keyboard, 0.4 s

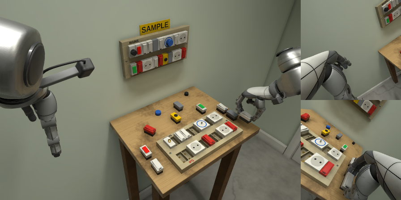R 371 535 608, -1 100 0, -55 -1 83, 40, tips 14 23 134, 25 79 135, 7 79 135, -11 44 67. L -208 290 295, 0 100 0, 56 0 -83, 104, tips 9 10 133, 25 -112 135, 6 -113 135, -11 -113 131. Base. Camera 605, -1 60 80, 100 2 0

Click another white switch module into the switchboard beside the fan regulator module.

R> a79 r24 s13 x15 thumb 0 1 -1 ring 0 1 -3 L> a1
